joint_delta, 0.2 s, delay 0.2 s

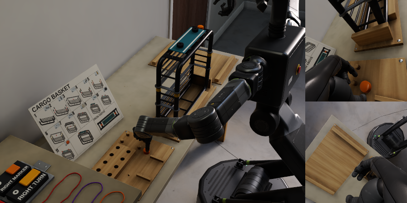R joints 137 72 -103 114 -76 98 37, 430 -346 393, 79 8 -61, -61 -6 -79, 41, tips 15 19 124, 24 75 125, 6 75 125, -10 40 66, -21 39 60. L joints 88 91 -114 100 124 -36 -66, 365 430 50, 0 0 -100, -65 76 0, 28, tips 15 -17 125, 15 -76 126, 6 -44 74, -10 -40 66, -21 -39 59. Torso joints 241. Base. Camera -310 1408 1180, 44 -67 -60, -83 -55 0

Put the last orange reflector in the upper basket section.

R500500500500500500500501t500499500i500500501m500501500r500500500l500500500 L487489492490518518479501t500500500i500500500m500500499r500500500l500500499 B500500500
